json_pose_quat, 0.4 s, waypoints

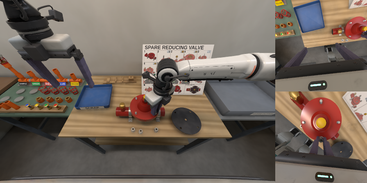R 396 -92 132, 0 0 -100, 59 -81 0, 18. L 409 250 319, 0 0 -100, -1 -100 0, 128. Base. Head 0 48. Camera 149 0 563, 67 0 -74, 0 -100 0
{"right": {"position": [0.396, -0.092, 0.132], "rotation": [0.000, -0.951, -0.310, -0.003], "gripper": 0.018}, "left": {"position": [0.409, 0.250, 0.319], "rotation": [0.001, -1.000, 0.004, -0.001], "gripper": 0.128}, "base": [0.000, 0.000, 0.000], "head": [0.001, 0.837]}

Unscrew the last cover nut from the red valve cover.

{"right": {"position": [0.389, -0.090, 0.142], "rotation": [0.001, -0.959, -0.285, -0.001], "gripper": 0.000}}
